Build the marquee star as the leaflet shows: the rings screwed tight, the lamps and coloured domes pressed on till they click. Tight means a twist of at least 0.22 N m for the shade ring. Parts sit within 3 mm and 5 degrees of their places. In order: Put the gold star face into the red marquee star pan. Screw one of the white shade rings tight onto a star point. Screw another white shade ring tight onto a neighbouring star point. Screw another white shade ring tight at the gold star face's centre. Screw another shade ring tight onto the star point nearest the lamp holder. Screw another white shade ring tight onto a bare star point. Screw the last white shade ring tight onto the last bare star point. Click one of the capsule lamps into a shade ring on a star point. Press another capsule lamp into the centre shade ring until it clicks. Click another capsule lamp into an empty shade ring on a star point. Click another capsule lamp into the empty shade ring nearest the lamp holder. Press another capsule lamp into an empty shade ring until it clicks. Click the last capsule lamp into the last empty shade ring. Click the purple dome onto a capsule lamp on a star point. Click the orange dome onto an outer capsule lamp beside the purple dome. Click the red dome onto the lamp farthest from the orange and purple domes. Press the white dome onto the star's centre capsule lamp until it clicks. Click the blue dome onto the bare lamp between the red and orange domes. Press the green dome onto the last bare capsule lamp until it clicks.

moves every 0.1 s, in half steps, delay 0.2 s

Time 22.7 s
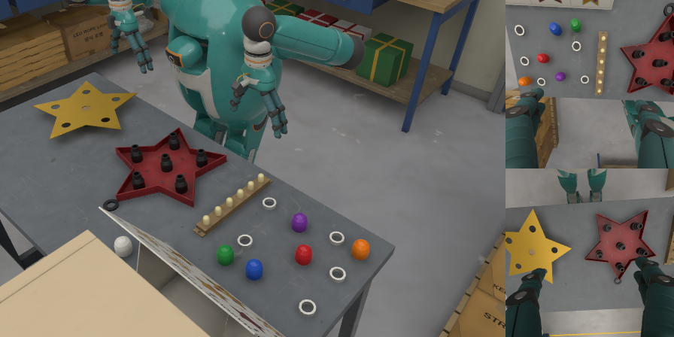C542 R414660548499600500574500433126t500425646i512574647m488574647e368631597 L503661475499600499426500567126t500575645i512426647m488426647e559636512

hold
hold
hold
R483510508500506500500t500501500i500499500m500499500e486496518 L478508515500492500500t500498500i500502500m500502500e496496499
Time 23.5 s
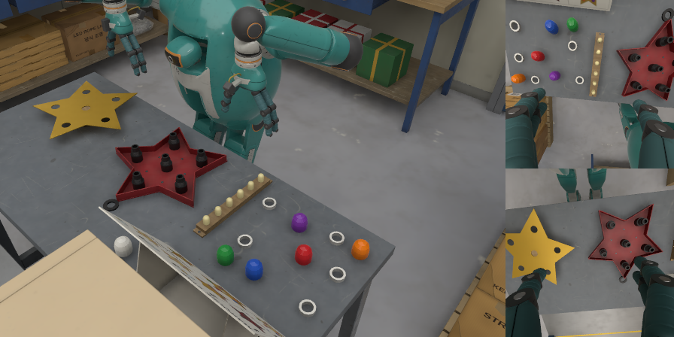C542 R409663550499600500570500429125t500428646i512570647m488570647e365630601 L496664480500600499421500561125t500572646i512430647m488430647e558636511

R433544532500524498500e457508563 L408540569500468500500i500501500m500501500e444516462
R431546533500524500500t500502501e458522561 L409540567500468500500t500494502i500505501m500505501e434516461
R429546533500524500500t500510503i500492502m500492502 L409538567500466502500t500499500i500501500m500501500e426516462
R431546535500524500500t500501500i500499500m500499500 L408538569502466502500t500495501i500505501m500505501e420510465
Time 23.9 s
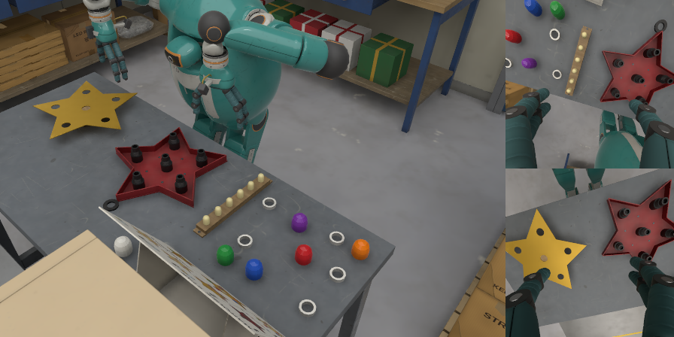C542 R396672556500600500558500418116t500433646i512566647m488566647e356629614 L477672494501600499409501542116t500567646i512434647m488434647e549638505

R431544533500524500500t500509501i500493501m500493501 L408538569502468500500t500501499i500499499m500499499e407510468
R431544533500524500500t500498499i500501499m500501499 L409538567500468500500t500496501i500504501m500504501
R429546533500524500500t500506500i500495500m500495500 L409538567500468502500t500503499i500498499m500498499
R431546533500524500500t500494498i500505499m500505499 L409540567500468502500e393516486
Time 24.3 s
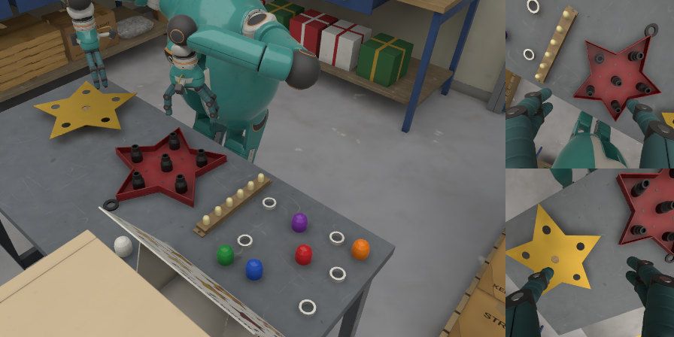C542 R381682564500600500542500409105t500439647i512561648m488561648e348634627 L457680509501600499402501519110t500564646i512437647m488437647e531641497

R431546533500524500500 L409538567500466502500e394500496
R431546535500524500500 L409538567500466500500e391500504
R431544533500524502500 L409538567500468500500
R431548533500524500500 L408540569500468502500
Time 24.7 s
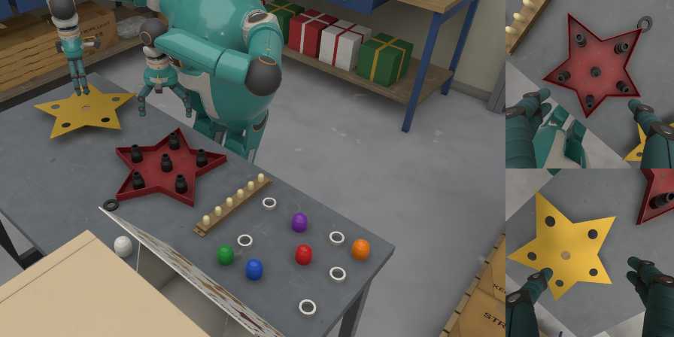C542 R366692571500600500525500403111t500435646i512564647m488564647e344640640 L438689524501600499400501494113t500566646i512435647m488435647e507644493

R431546533500524500500 L408538569500468502500
R431546533500524500500 L408538569500468502500
R431546533500524502500 L409538567500468502500
R433550534500522502500 L409538567500468502500
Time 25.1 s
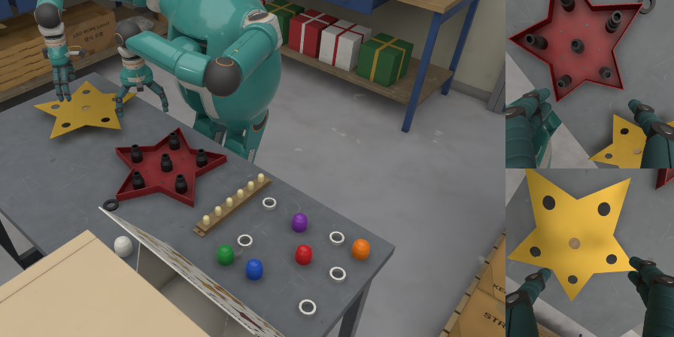C542 R352701578500600500507500400114t500434645i512565647m488565647e342644651 L418697539501600500404501471114t500566646i512435647m488435647e483647498

R437550532500522500500 L411538567500468502500
R448546525500518500500 L410540569500468502500
R459538521500514502500 L408540569500468502500
R472530514500510502500 L411544567500470502500
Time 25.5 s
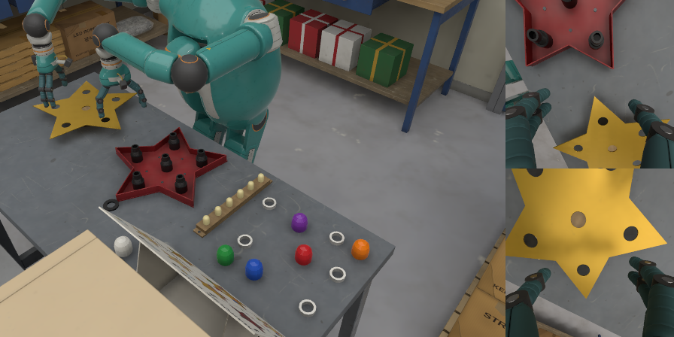C542 R338712585501600500490500400114t500434645i512565647m488565647e342648658 L398706553501600500414501449114t500566646i512435647m488435647e462651509

R481522510500508500500 L417544562500472502500
R491514505 L440542545500478502500
L460534527500486502500
L482520512
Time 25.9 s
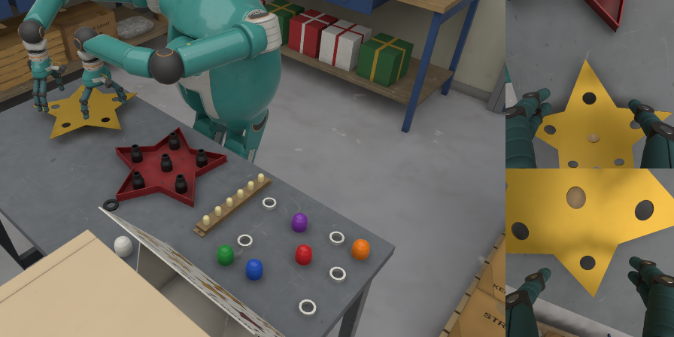C542 R332718588500600500483500401114t500434645i512565647m488565647e342651661 L380715568501600500427501431114t500566646i512435647m488435647e445655526

L496506503500498502500
hold
hold
hold
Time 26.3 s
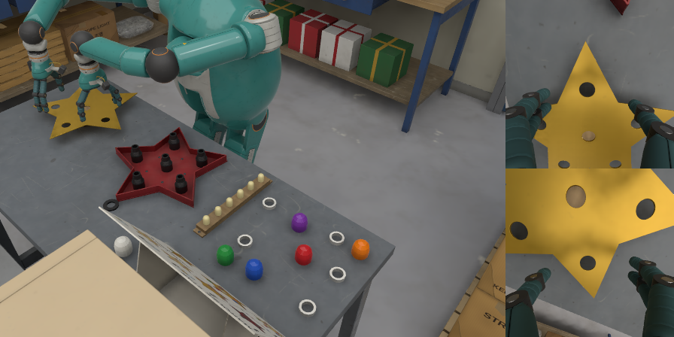C542 R332718588500600500483500401114t500434645i512565647m488565647e342651661 L377718570501600500431500428114t500566646i512435647m488435647e441658532

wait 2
R506514503 L502516502500502500500
R511530508500498500500 L503532504
R509538507 L503540504
R506534503 L501534504
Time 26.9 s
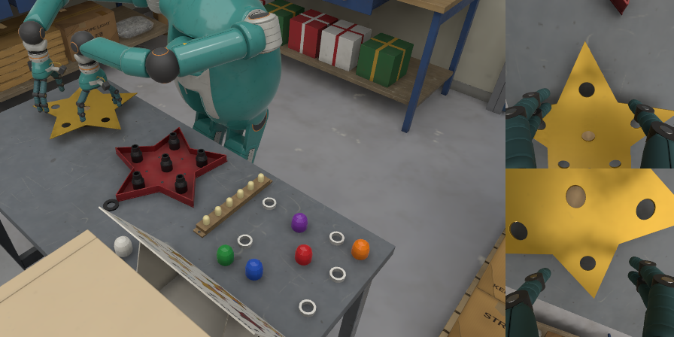C542 R332719588500600500483500401114t500434645i512565647m488565647e342651661 L377720570500600500430500428114t500566646i512435647m488435647e441658532

R506530501 L497530504
R510522501 L493522505
R506510501 L495512505
R502504500
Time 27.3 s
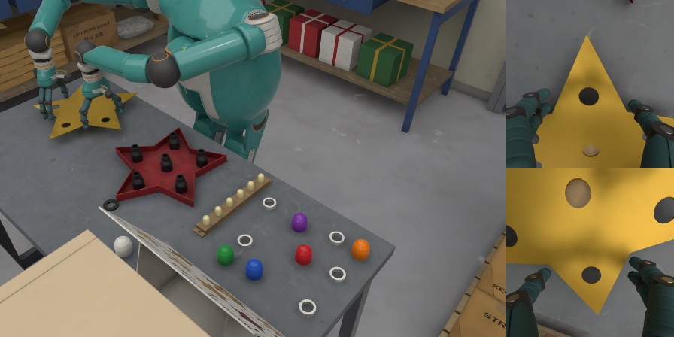C542 R334727589500600500484500401114t500434645i512565647m488565647e342654661 L377727571500600500430500429114t500566646i512435647m488435647e441662533

L500500500
hold
hold
R506500497 L496500501
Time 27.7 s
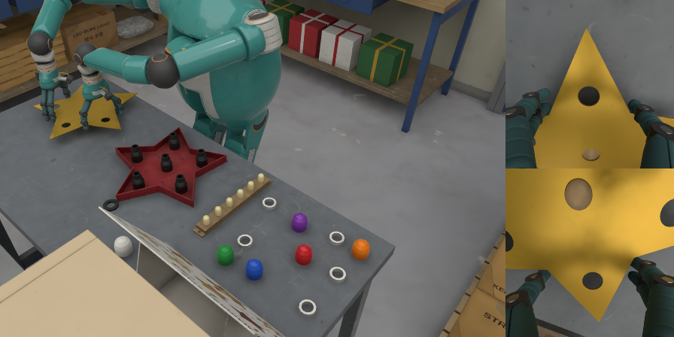C542 R335728589500600500484500401114t500434645i512565647m488565647e342655661 L376729572500600500430500429114t500566646i512435647m488435647e440663534

R511500495 L489500505
R513498494 L487500506
R515500494t500501500 L485498508
R519500492 L485498508502500502500
R521500491t500504501 L483498510m500504501
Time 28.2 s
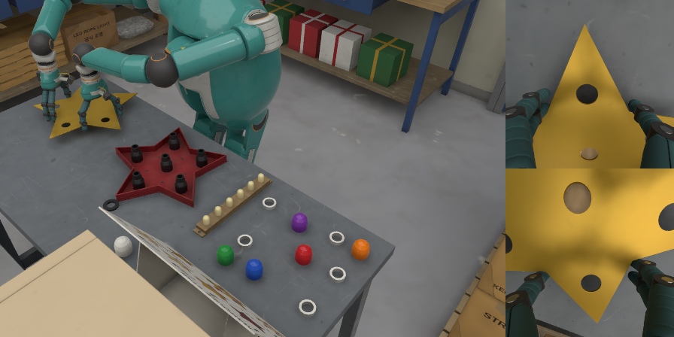C542 R336728589499600500484500401116t500432645i512565647m488565647e342655661 L375729572501600500430500429115t500566646i512435647m488433646e439663535

R522498489i500501499 L483496510m500507502
R522496489t500506502 L484492512t500502499m500510503
R524484487t500508502 L484480514m500512504
R524472487t500509502 L482468514t500504499m500514504
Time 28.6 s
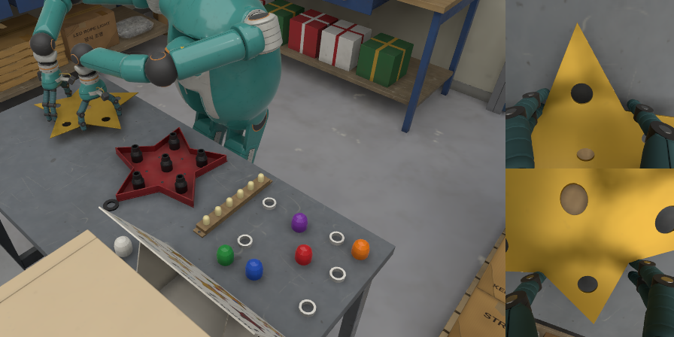C542 R336728589499600500485500401118t500429644i512564647m488565647e342655661 L374729572501600499429500430116t500564646i512435647m488427644e439663536

R524466487t500511503 L482462512m500517505
R526472485t500512503 L484466512m500518505
R526484485t500513503i500502499 L484478512i500501500m500513504
Rt500514503 L482488512t500498501i500504501m500511504
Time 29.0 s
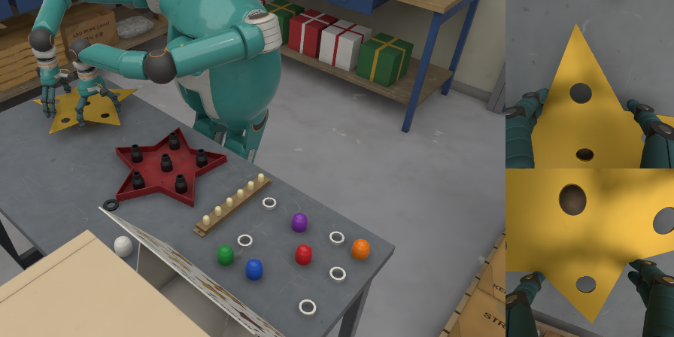C542 R336724589498600501485500401119t500428644i512564647m488565647e342653661 L374725572501600499428500430117t500564646i512435646m488426644e438661537

Rt500515504i500502500 L482492512t500493502i500507502m500512504
Rt500515503
R526496483t500515503 L486492512t500493501i500508502m500515504
R536490474t500516503 L496486503503498504500t500493501i500510502m500517505
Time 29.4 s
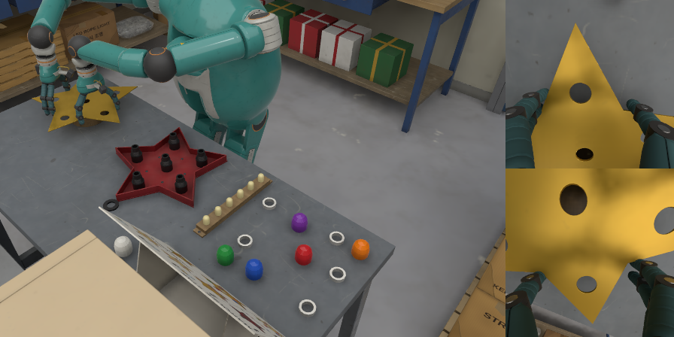C542 R336722589498600501485501401118t500430645i512566646m488565647e342653661 L374723572501600499428500430115t500562647i512435647m488425644e438660536

R549482464497506496500 L505478491504500503500t500492501
R565474450497510496500t500516503i500499500 L521472475504502503500
R579470440499510496500t500517503 L533468462503504504500
R590474429499510496500 L542472453503504504500
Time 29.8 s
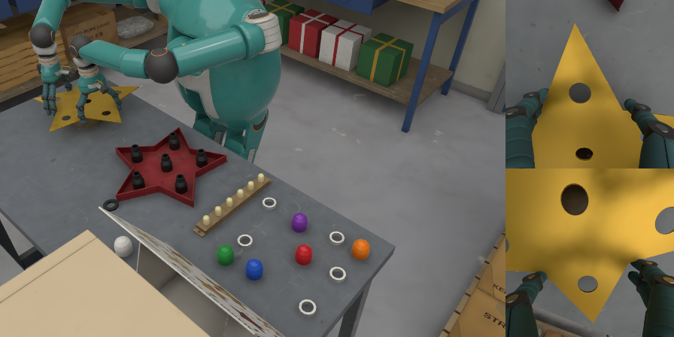C542 R340720586498600501484501401117t500431645i512567646m488565647e342652660 L377721568502600499427500431113t500560647i512436647m488425644e440659533

R597480424496512497500t500517503 L549478446504504503500t500495500i500508501m500516504
R599490422497512496500t500518503i500498500e507504416 L552486444504506503500
R599494422497514496500 L552490444504506503500t500496500m500515504
R599494422497514496500t500518503 L550492444504506503500t500497501i500506502m500514504
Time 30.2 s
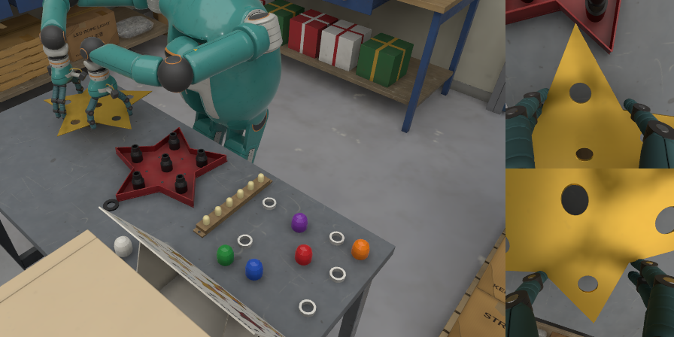C542 R353716575498600501479501402117t500432645i512566646m488565647e342653649 L390717555501600498424500435112t500560647i512436647m488426644e451657518

R601494422497514496500 L550494444504506503500t500499501m500512504
R601494422497514496500t500519503i500497501 L552494444504506503500t500500501i500504501m500511503
R599494422496512497500 L551492446506506503500
R599494422496514497500 L549492446506506503500t500497500i500506501m500513504
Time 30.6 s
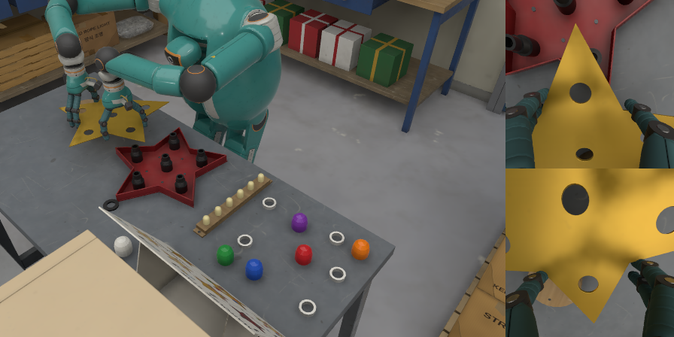C542 R369716562498600502472501404116t500433645i512567646m488565647e344655632 L404717539501600498420500440113t500561647i512436647m488425644e467656505

R599494422495514495500i500496502e546500409 L549494446504508503500t500496500i500507501m500514504
R599494422495514495500t500519503i500495502 L549494448504508503500
R599492422494514497500 L551494448503506504500
R601494422496514497500 L551496448503506504500i500506501m500513504
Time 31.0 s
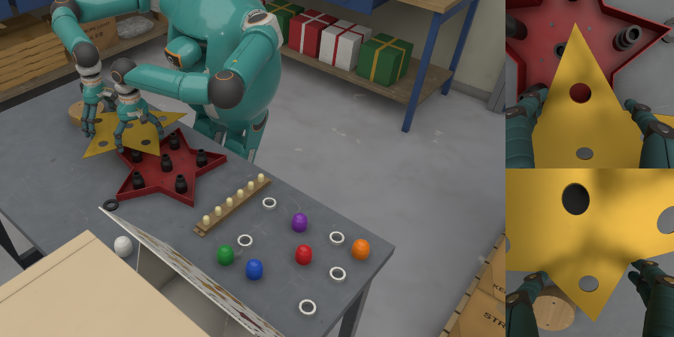C542 R385716548498600502466501406116t500433645i512567646m488565647e351656615 L418717523501600499416501446113t500561647i512436647m488426644e485655497

R599492420497514496500i500494501 L549494448504508503500
R599492422495514495500 L549494450504508503500t500499500i500505501
R597494424494514497500 L547496452504508503500
R588500431494514497500i500494501 L540502459503506504500m500512503
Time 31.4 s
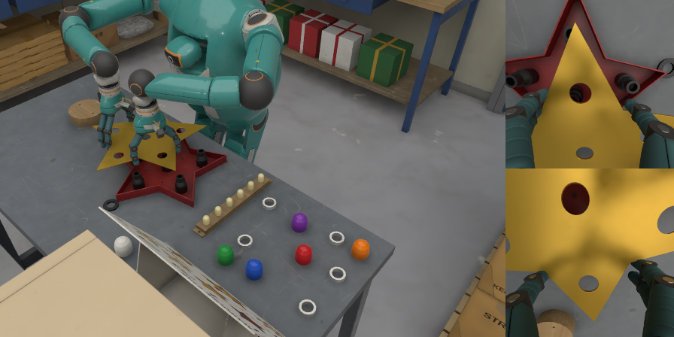C542 R401717535498600503460502408115t500433645i512566647m488565647e362657599 L433717508502600499413501451113t500561647i512436647m488426644e503654493

R577506439495512495500t500520503e567498448 L528510471503504504500t500499500i500504501
R556510457i500493501e549502464 L511516489504504503500
R538510471e531506478 L495514505t500500501m500511504
R527506479 L486510516
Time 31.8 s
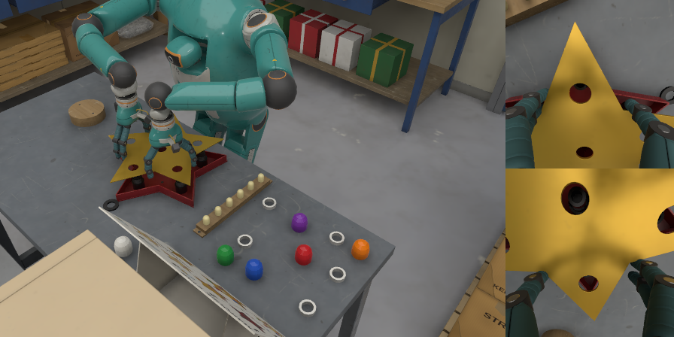C542 R414719524498600502456501410115t500433645i512566646m488565647e375658588 L444719496501600499411501455113t500561647i512436647m488425644e517652493

Li500504501
Ri500493502 Lt500499500i500505501m500512504
Rt500521503 Lt500496500i500507502m500514504
Lt500494500i500508502m500515504
hold
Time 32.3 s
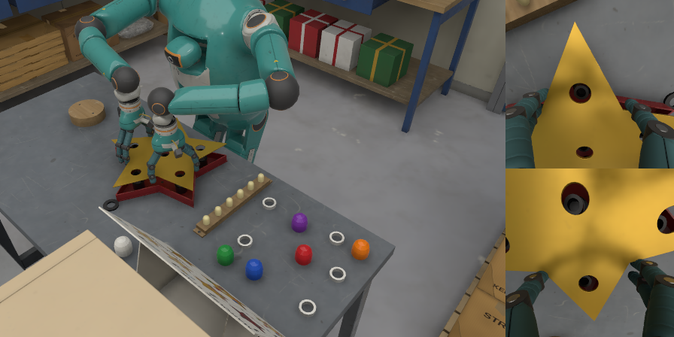C542 R415721523498600502455501411115t500433645i512566646m488565647e378659586 L445721494501600499410501456114t500561647i512435647m488425644e519653493

Ri500492502
Lt500496501
hold
Lt500498501i500507501m500514504
R522490487496506497500 L481496524503500504500i500506501m500513504
R523488493498508500500 L480498528503502506500t500498500
R523490497498510500500t500522503i500492502 L478500529505504507500
R521498493i500491502 L478508527505502507500t500498500
R520508488 L481516524
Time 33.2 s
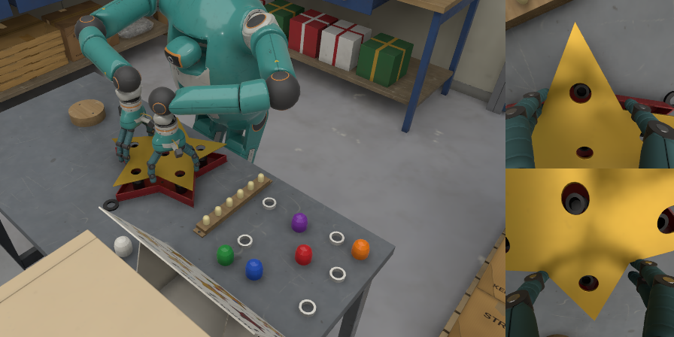C542 R415721524497600503454501411115t500433645i512566647m488565647e378659586 L445721495500600499410500457113t500561647i512436647m488426644e519653493

R522514487 L481518522
R520512484t500521502 L481516522i500505501
R520504484 L481508522t500499500
Lm500512503
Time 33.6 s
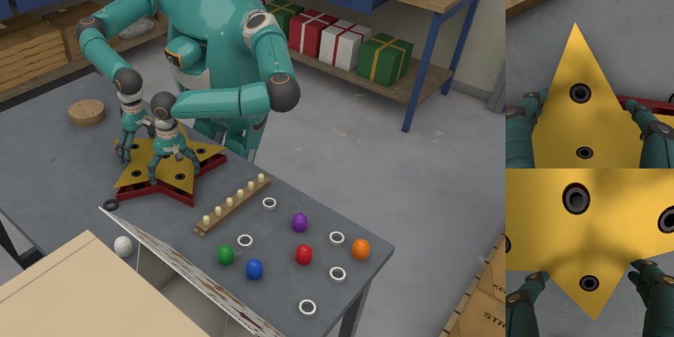C542 R415724525496600503453501412114t500434646i512566646m488565647e378660586 L445725496499600500409499458113t500561647i512436647m488426644e520655493

R520494484i500490502
hold
Rt500519502
Li500504501
Lt500499500m500511504
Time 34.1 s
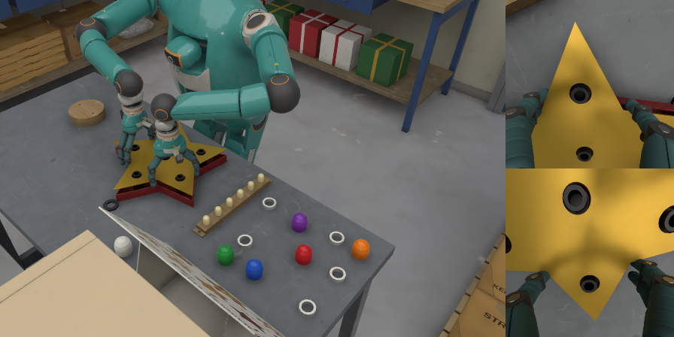C542 R415725525496600503453501412113t500435646i512566647m488565647e378661586 L445726495499600500410499457113t500561647i512436647m488426644e520656493

hold
Rt500518502 Lt500500501
hold
Ri500490502 L481496524t500498500i500505501m500513503
R520492486 Lt500496500i500507501m500514504
L481498524t500495500i500508501m500515504
R520500486 L481504524
R520506486 L481510524t500497501i500506502m500514504
R520504486t500518503 L481508524504500503500t500499501m500513504
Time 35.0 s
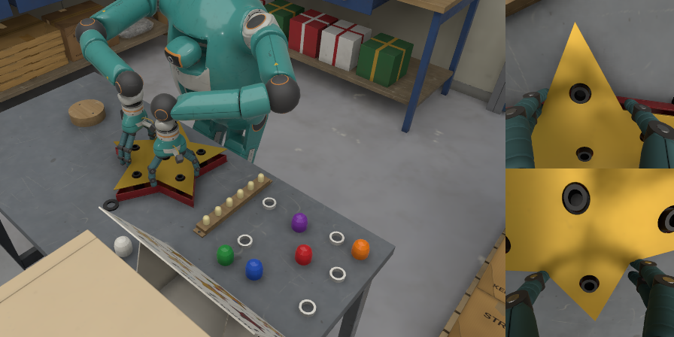C542 R415725525496600503453501412113t500434645i512565647m488565647e378661586 L445726496499600500409499457112t500560647i512436646m488426644e520656493

Li500505501m500512503
Lt500499500i500505501m500512504
Lt500498500m500513504
Li500506501
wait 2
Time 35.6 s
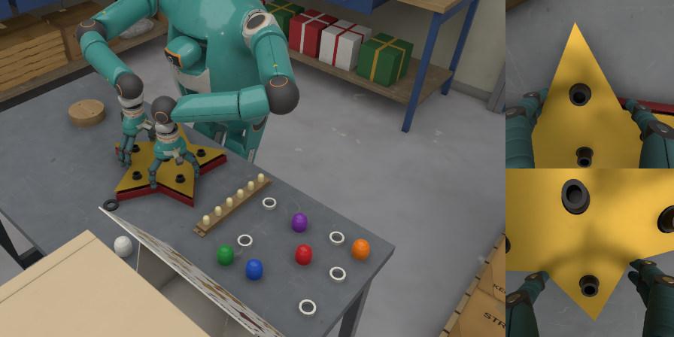C542 R415727526496600503453501412114t500434646i512565647m488565647e378662586 L445728496499600500409499458113t500561647i512436647m488426644e519657493

R520496486 L483498522
R520500486494506497500 L483502520
R518504486i500491501 L483506520
R518504488 L483506520502500502500
R518504488 L486506518t500499500i500504501m500512503
R516502488497504496500t500517502i500493501 L486508518
